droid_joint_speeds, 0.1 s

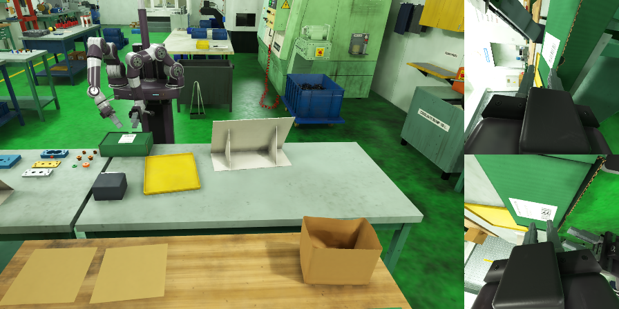R joints 1 32 26 91 63 38 19, 510 -78 987, 18 54 -82, -92 -19 -33, 22. L joints -54 39 49 99 53 -82 -84, 433 -19 966, 98 1 -21, -21 0 -98, 30. Torso joints 771. Base. Camera 2112 466 1695, -87 5 -49, 5 100 2

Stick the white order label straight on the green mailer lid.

[0.34, -0.25, -0.11, 0.08, -0.70, 0.26, -0.41, 0.64, 0.28, -0.55, 0.09, 0.57, -0.28, -0.11, 0.06, 0.53, 0.000, 0.000, 0.000, 0.00]
